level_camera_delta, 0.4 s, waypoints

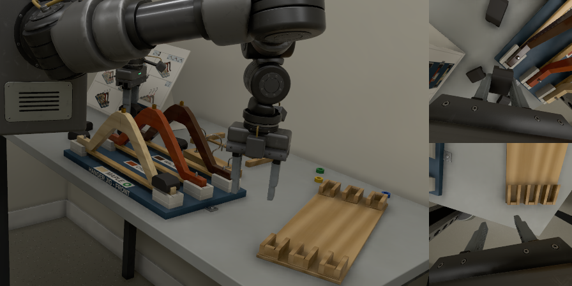R 109 396 972, 0 100 0, 97 0 -26, 58. L -210 426 1598, 0 100 1, -29 0 -96, 37. Base. Camera 1359, 3 30 95, 100 -9 0

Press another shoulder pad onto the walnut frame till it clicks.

R500500500 L530503464499538500490
